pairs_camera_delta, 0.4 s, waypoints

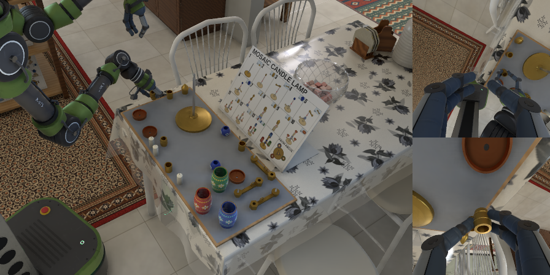R -219 -180 1622, 19 32 93, -88 -36 30, 18, tips 0 -18 145, 12 18 147, -12 17 146. L -271 -414 1544, -3 69 72, 82 43 -38, 19, tips 0 19 146, 12 -17 147, -12 -17 147. Base. Camera 1892, 3 -69 -72

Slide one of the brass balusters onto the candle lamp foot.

R: position x=+13 y=-69 z=-79 rotation rx=+0.1 ry=+2.1 rz=+2.1 grip=-15 thumb thumb_x=+0 thumb_y=+11 thumb_z=-3 index index_x=+0 index_y=-10 index_z=-3 middle middle_x=+0 middle_y=-8 middle_z=-3 | L: position x=+0 y=+0 z=+0 grip=-1 thumb thumb_x=+0 thumb_y=+0 thumb_z=+0 index index_x=+0 index_y=+0 index_z=+0 middle middle_x=+0 middle_y=+0 middle_z=+0
